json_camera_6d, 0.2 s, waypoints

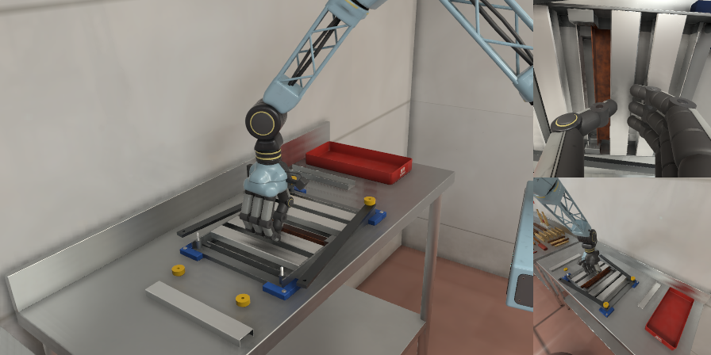R 13 121 1264, 5 92 39, -63 33 -70, 18, tips 0 -20 173, 30 21 176, 0 21 176, -30 21 176. Camera 665, -5 -92 -40
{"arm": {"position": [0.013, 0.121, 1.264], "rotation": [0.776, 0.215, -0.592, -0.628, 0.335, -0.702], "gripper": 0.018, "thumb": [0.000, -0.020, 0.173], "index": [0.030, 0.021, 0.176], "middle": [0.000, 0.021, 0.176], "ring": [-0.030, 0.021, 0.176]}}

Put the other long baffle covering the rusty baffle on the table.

{"arm": {"position": [0.013, 0.114, 1.260], "rotation": [0.776, 0.212, -0.594, -0.628, 0.339, -0.700], "gripper": 0.003, "thumb": [0.000, 0.007, 0.158], "index": [0.030, 0.008, 0.171], "middle": [0.000, 0.007, 0.171], "ring": [-0.030, 0.008, 0.171]}}
